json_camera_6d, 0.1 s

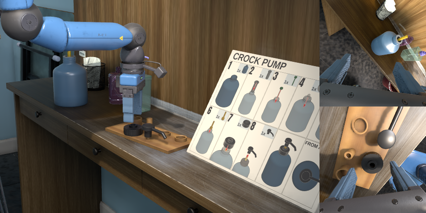R -77 22 1460, -1 96 27, -24 26 -94, 73. L -521 -243 1674, 48 63 61, 87 -29 -39, 94. Base. Camera 483, 1 -96 -27
{"right": {"position": [-0.077, 0.022, 1.460], "rotation": [0.972, 0.074, -0.223, -0.235, 0.259, -0.937], "gripper": 0.073}, "left": {"position": [-0.521, -0.243, 1.674], "rotation": [0.068, -0.726, 0.685, 0.874, -0.288, -0.391], "gripper": 0.094}, "base": [0.000, 0.000, 0.000]}

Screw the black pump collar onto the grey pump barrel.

{"right": {"position": [-0.077, 0.027, 1.462], "rotation": [0.972, 0.074, -0.224, -0.236, 0.259, -0.937], "gripper": 0.073}, "left": {"position": [-0.521, -0.244, 1.674], "rotation": [0.068, -0.726, 0.685, 0.874, -0.288, -0.391], "gripper": 0.094}, "base": [0.000, 0.000, 0.000]}
